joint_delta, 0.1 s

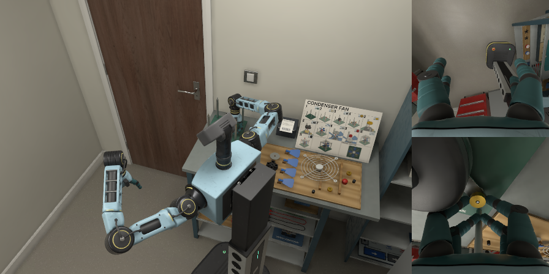R joints 72 88 -87 83 -81 84 -50, 368 -530 47, -14 15 -98, -73 -69 0, 23, tips 18 -24 130, 19 15 130, -19 7 128, -19 -7 129. L joints 127 80 -93 121 -65 115 -43, 339 321 314, 0 0 -100, 0 -100 0, 112, tips 19 66 131, 19 -66 131, -19 -66 131, -19 66 131. Torso joints 732. Base. Camera -515 736 1457, 49 -54 -69, -77 -64 -4

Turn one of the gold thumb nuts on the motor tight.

R500500500499501501501502t500499500i500501500m500501500r500500500 Lr500500500 B500500500
